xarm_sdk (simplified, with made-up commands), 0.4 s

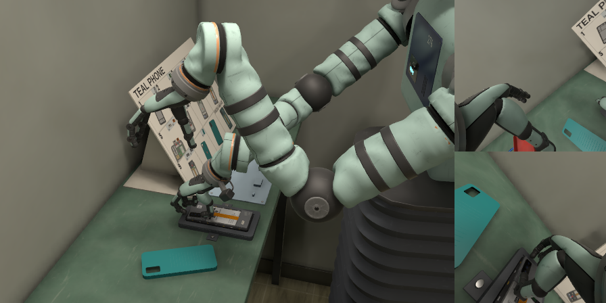R 512 55 19, -2 -5 -100, 99 -14 -2, 20, tips 14 16 91, 15 61 92, 5 36 54. L 535 188 284, 0 0 -100, -100 0 0, 81, tips 13 10 103, 18 -89 104, 3 -90 105. Base. Camera 346 899 695, 9 -86 -51, -99 -11 1
right.set_servo_cartesian([512.1, 55.3, 19.4, -179.0, 2.8, 82.3])
right.set_gripper_position(207)
right.move_thumb(14.3, 16.2, 90.7)
right.move_index(14.5, 60.5, 92.1)
right.move_middle(5.5, 36.3, 54.4)
left.set_servo_cartesian([534.9, 188.3, 284.0, 179.9, 0.0, -90.0])
left.set_gripper_position(850)
left.move_thumb(12.7, 10.3, 103.3)
left.move_index(17.8, -89.0, 104.3)
left.move_middle(3.4, -89.5, 105.3)
base.move(0.0, 0.0, 0.0)

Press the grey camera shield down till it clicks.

right.set_servo_cartesian([496.1, 48.0, 27.3, -174.1, 1.6, 82.0])
right.set_gripper_position(195)
right.move_thumb(14.3, 17.9, 90.7)
right.move_index(14.6, 60.6, 92.1)
right.move_middle(5.5, 36.3, 59.5)
left.set_servo_cartesian([534.9, 188.3, 284.0, 179.8, 0.1, -90.0])
base.move(0.1, 0.0, 0.0)
